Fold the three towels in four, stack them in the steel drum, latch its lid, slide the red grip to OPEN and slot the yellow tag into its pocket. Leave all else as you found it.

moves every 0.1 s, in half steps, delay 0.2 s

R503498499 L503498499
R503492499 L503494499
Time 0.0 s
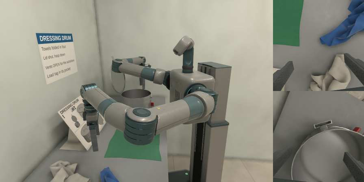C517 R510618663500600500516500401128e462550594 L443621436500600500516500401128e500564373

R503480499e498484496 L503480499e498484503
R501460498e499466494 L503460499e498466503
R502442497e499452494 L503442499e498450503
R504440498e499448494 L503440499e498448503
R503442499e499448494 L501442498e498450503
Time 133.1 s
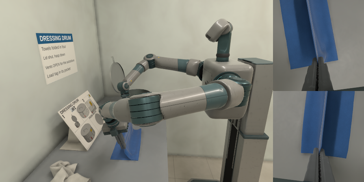C517 R482647527520595478404523514002e526547595 L473648455525595519596477485002e504553378

R473554501 L474554502
R487528501501500496528 L487526501499500494528
hold
hold
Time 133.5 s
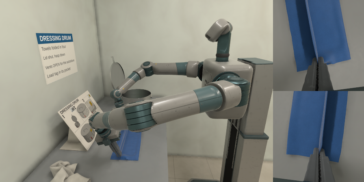C517 R476658527527593477406531514002e522558587 L468658456534592518594469486016e501562387

L503498499
hold
hold
hold
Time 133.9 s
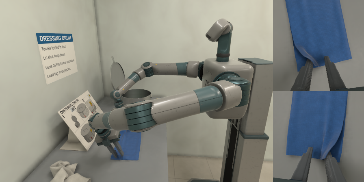C517 R476658527527593477406531514030e522559587 L468658456533592518594469486030e501562387

hold
R478460507499498502500e493480486 L481460497499498502500
R457426514499494504524e490464479 L466426494499492504524
R445406507501480513500e487452472 L484408502494480513500
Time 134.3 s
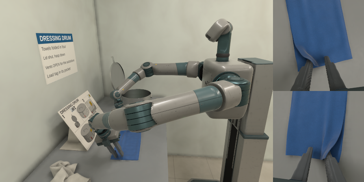C517 R476658527527593477406531514030e522558587 L468658456533592518594469486030e501562387

R456414490501464520500 L528416512491466521500
R468428476501452527500 L567430523489456527500
R475438469501448532500 L585436528488450528500
R477444466501446532500 L590444531488448528500e523404477
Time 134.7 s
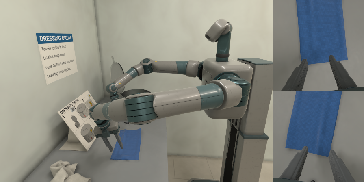C517 R468645528523595481403524502054e521551584 L466645456524595518597476499054e502553383

R476448464499444531500 L589448533489446527500
R476460460496442524500 L583458538493444524500
R477470456493442514500 L574468544498442518500
R480482448491440506500 L560480550503438514500
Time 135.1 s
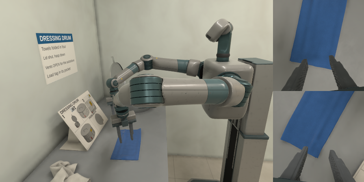C517 R463635521510599486406505466054e520543581 L482635462499599515594496533054e507533378

R481490446489440498500 L551490553506438509500
R483494443489440495500 L540496556509438508500e482490553
R490496443490440493500 L534498557510438507500e479496560
R497498443492438494500 L528498555508438506500
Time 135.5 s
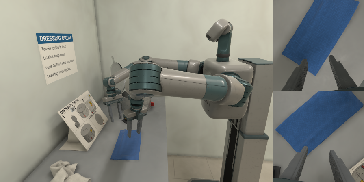C517 R459632514513598485420501439054e518545575 L490632469487598515580501560054e506528383

R503498445495438497500 L521498555507436504500
R509498446498438496500 L514498555504436505500
R515498445498438496500 L507498555504436505500e478508587
R519500446498438496500 L505498554502438504500e482506589
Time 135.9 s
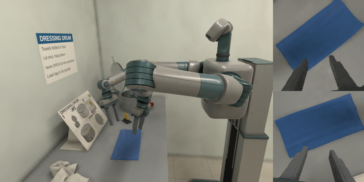C517 R458632503522597488451500413054e513551559 L495632480478597512549501587054e501528397

R521498451498440499500 L503498550502440504500e485508587
R516498465498458499500 L503498536501458503500
hold
hold
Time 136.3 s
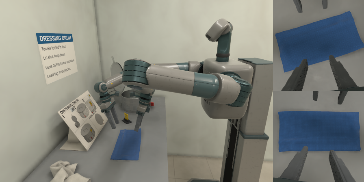C517 R461632494527596495482500402054e511553547 L495632488473596505518500598054e499529411

R503498499500498500500 L502498501502498501500
hold
hold
hold
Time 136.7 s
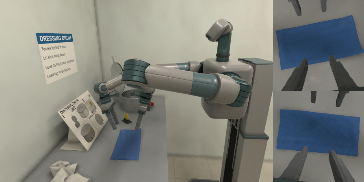C517 R461632494528596496486500401054e511553546 L495632489473596504514500599054e499529412

hold
R504496501
hold
hold
R504498501
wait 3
R497546498502498516496 L497544501501498510496
R491592496503496531500e501520524 L496588499501496520500
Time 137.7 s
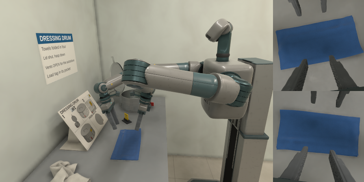C517 R462632494528596496486500401054e511553546 L495632489473596504514500599054e499529412

R486630496505496542500 L494624498503496528500
R484632494505496542500 L493626500504496529500e483616547
R492616494503496531500 L497610501504496522500e488602533
R496588495501496520500 L500586500503498514500e493578524
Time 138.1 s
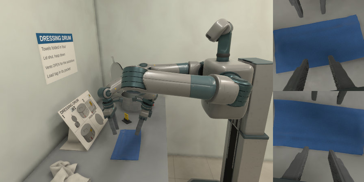C517 R459647493511599499487500401050e512557551 L494647488462593504512501599050e496543417

R499554497 L502552501
L500526500
R503508499
R503506499500500500490 L501506498500500500490
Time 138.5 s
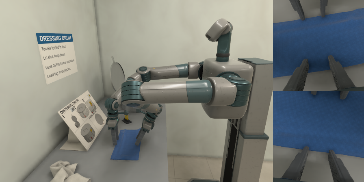C517 R458661493501600500489500401050e512561551 L493660488455589505511500599050e495553421

R502506501500500500490 L503506499500500500490
R502506501500500500490 L503506499500500500490
R502506501500500500490 L503506499498500499490
R503506502500500500490 L501506498499500497490
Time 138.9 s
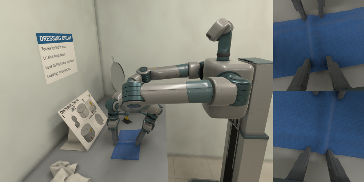C517 R458662492500600500489500401030e512562550 L493661488454589505511500599030e495554421

R504506501500500500490 L501506498499500497490
R504506501500500500490 L501506498501500498490
R504506501500500500490 L501506498500500500490
R503506502499502497494 L503506499500500500494
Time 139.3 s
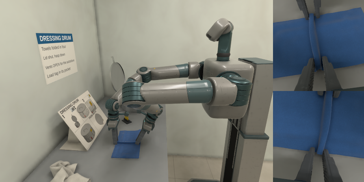C517 R458662492499600500489500401012e512562550 L493660488454589505511500599012e495554421

R503506502499502497494 L503506499498500499494
R503506502500500500495 L503506499499500497500
R503506502500500500495
hold
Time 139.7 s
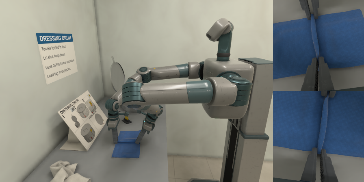C517 R458662492500600500489500401008e512562550 L493660488454589505511500599004e495554421

hold
hold
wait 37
R503502502500500500522
R502496504
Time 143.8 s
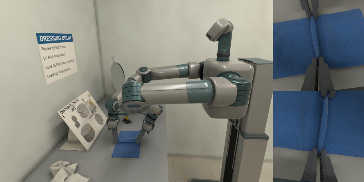C517 R458662492500600499489499401008e512562551 L493661488454589505511500599004e495554421

R503492509
R504490512
R504496512
R503506507
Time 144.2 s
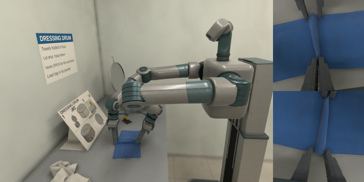C517 R458661493500600500489500401030e512561551 L493661488454589505511500599004e495554421

R502510504
hold
hold
R502504501500500500490
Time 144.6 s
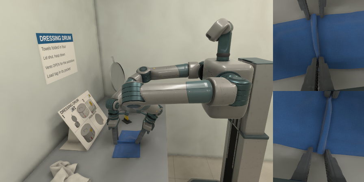C517 R459662494500600499489499401030e512561552 L493661488454589505511500599004e495554421

R502504501500500500490
R502504501500500500490
R502504501500500500490
R502504501500500500491
R502506501500500500494
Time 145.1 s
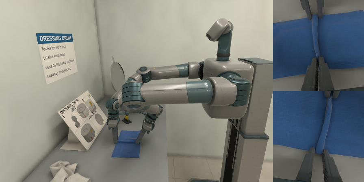C517 R459662494500600500489499401012e512561552 L493661488454589505511500599004e495554421

R502506501500500500494
hold
hold
hold
hold
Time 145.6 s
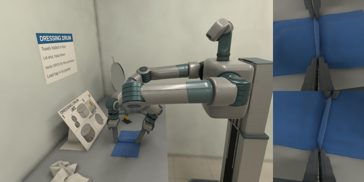C517 R459662494500600499489499401004e512562552 L493661488454589505511500599004e495554421

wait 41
R503472499 L502472504
R502438497501502498500 L504438505499502497500e503448492
R501398498499506494500 L501398503500506493500e508408477
R505372503498510489500 L504376498499512487500e515386460
R506362509497514486500 L503366492497516483500e522376445
R505360511497516483500 L503364492496518481500e529382442
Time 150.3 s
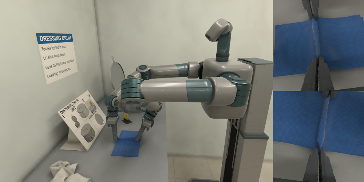C517 R458652494502600499487500401004e512554554 L493650489457590506513500599004e496542418

R502362516497520483500 L497366493495520482500e533390443
R500364522497522483500 L493366496495522482500e536402442
R498364528496526485500 L489366498496526485500e537414448
R498366535497530486500 L484368502496528485500e535428451
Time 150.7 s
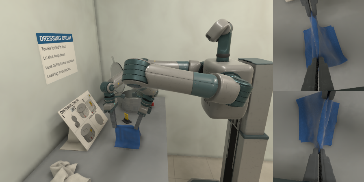C517 R459628496511599497477499403004e513543555 L492628487466594507523501597004e501522408

R495366540496534488500 L479370503496532488500e532442456
R492372545497536491500 L476376508495534489500
R484388559496538492500 L464390517496540492500
R480408573497542493500 L452410528497544493500
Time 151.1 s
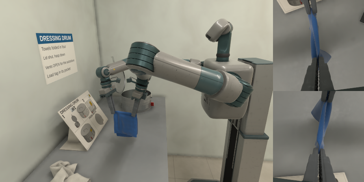C517 R458609500517598493463500407004e515535557 L490609487475596510537500593004e506512402

R474432586498546496500 L440432539498546496500
R469448590499548497500 L433450547499548497500
R465460595500548500500 L428462550500548500500
R467468596500548500500 L428468553500548500500
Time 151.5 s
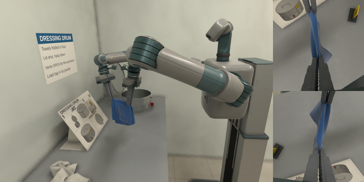C517 R454591513518597486439500421004e518528564 L481591492482597514561500580004e507510401

R466476598502546501500 L423476557499548502500
R466484598502546501500 L420484562499548502500
R465490599502548501500 L417490567501548503500
R465496599502548501500 L413496569501548503500
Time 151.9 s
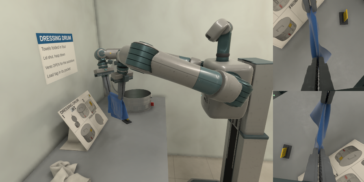C517 R447586529513597481420500440004e520527570 L468586501487598518580500560004e503516410

R464496596499548504500 L414496570498548506500
R468494591499546509500 L414496570498546511500
R470488588497544515500e522496551 L418492568496544517500
R475486580497540519500e525490560 L424490563497540519500
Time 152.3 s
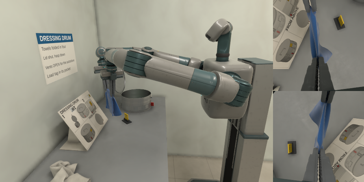C517 R441585546507597478406499465004e521528576 L453585513492598521594500535004e500523427

R485488555497528515500 L449490543496530517500
L474494521
R499496504
hold
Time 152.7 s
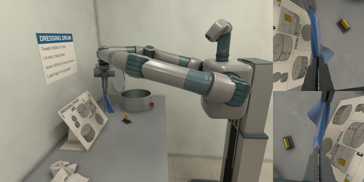C517 R437584558494597476402490485004e526526585 L442584523489597521599509514004e501526441

hold
R503498499500502500500
R504498501
hold
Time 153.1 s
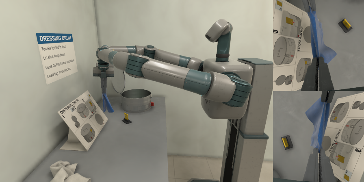C517 R436584558493597476402489486004e526526585 L441584523487597521599510513004e501526441

hold
hold
hold
hold
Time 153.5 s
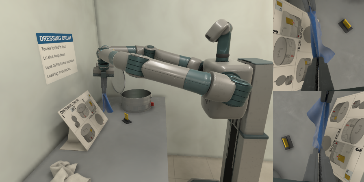C517 R436584559493597476401490487004e526526585 L441584524487597521599510513004e501526441

hold
hold
hold
hold
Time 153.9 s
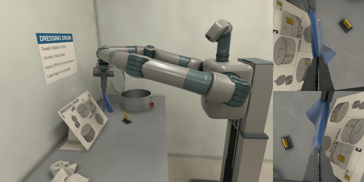C517 R436584558493597476401490487004e526526585 L441584524487597521599510513004e501526441

hold
hold
hold
B500499498
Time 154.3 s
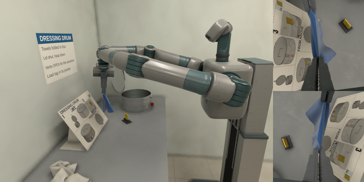C517 R436584558493597476401490487004e526526585 L441584524487597521599510513004e501526441

B502495488
B504488473
B507481457
B508474445
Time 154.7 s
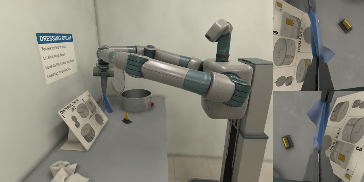C517 R437583561493597477401490488004e527526587 L441584526487597521599510512004e500526443

B509470435
B509468430
B510468428
B509469431
